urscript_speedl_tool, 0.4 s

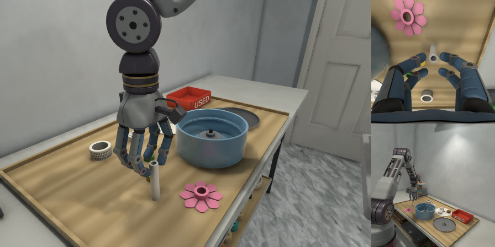R -74 264 367, 0 100 0, -57 0 -82, 26, tips 19 -21 147, 18 21 147, -18 19 146, -18 -19 146. Base. Camera 362, 1 44 90, 100 -1 0

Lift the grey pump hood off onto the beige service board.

speedl(in_tool([0.000, -0.006, -0.062, 0.00, 0.00, 0.00]), a=5)
rq_move(195)
set_thumb([0.000, -0.010, 0.000])
set_index([0.000, 0.008, 0.000])
set_middle([0.000, 0.009, 0.000])
set_ring([0.000, -0.012, 0.003])
set_base([0.000, 0.000, 0.000])
